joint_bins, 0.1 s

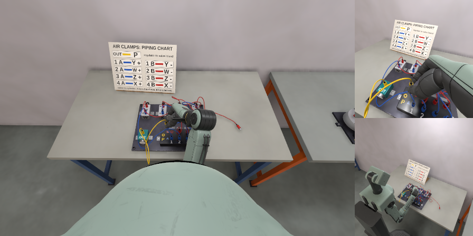R joints 15 3 132 33 -101 11, 506 46 169, -5 49 -87, 100 2 -5, 0, tips 20 43 149, 21 70 151, 8 54 76, -13 52 67. Torso joints 703. Base. Head 0 56. Camera 101 0 811, 56 0 -83, 0 -100 0

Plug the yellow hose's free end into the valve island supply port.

128 128 128 128 128 128 0 128 128 128 128 128 128 128 128 128 128 128 128 128 128 128 128 128 128
